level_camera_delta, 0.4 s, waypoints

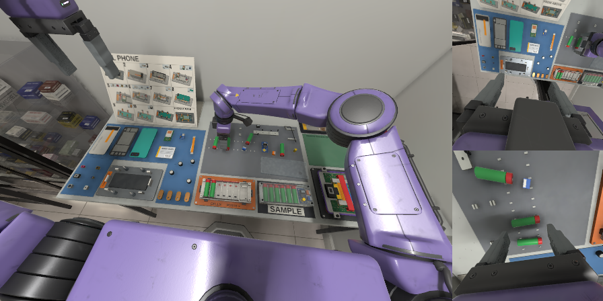R -6 530 394, 0 100 0, -9 0 -100, 78. L -300 185 327, 0 100 0, 99 0 -12, 94. Base. Head 7 58. Camera 1384, 0 85 53, 100 0 0

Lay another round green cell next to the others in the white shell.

R510521500 B500500500
